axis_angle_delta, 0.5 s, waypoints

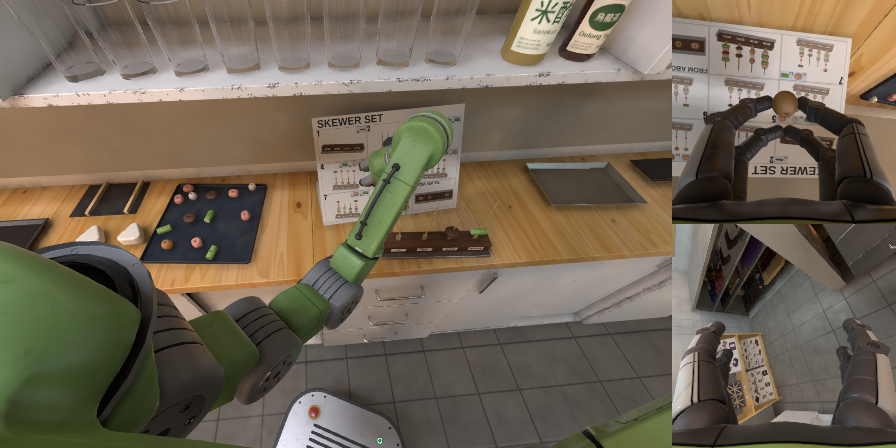R 215 -616 100, -44 -61 -66, -1 74 -67, 126, tips 18 -74 147, 18 74 147, -18 74 147, -18 -74 147. L 619 101 194, 50 33 -80, -56 83 0, 24, tips 18 20 147, 18 -19 146, -18 -7 143, -18 7 143. Base. Head 19 52. Camera 104 23 659, 58 20 -79, 33 -94 0

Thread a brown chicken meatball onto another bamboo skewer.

right position: 0.0 0.0 0.0; thumb: 0.0 0.0 0.0; index: 0.0 0.0 0.0; middle: 0.0 0.0 0.0; ring: 0.0 0.0 0.0
left position: -0.6 -12.7 3.8; rotation: -0.02 0.05 -1.00 10.9; gripper: 0.9; thumb: 0.0 -1.2 -0.4; index: 0.0 1.3 -0.4; middle: 0.0 0.2 -0.1; ring: 0.0 -0.2 -0.1
base: 0.0 0.0 0.0
head: 0.1 0.0
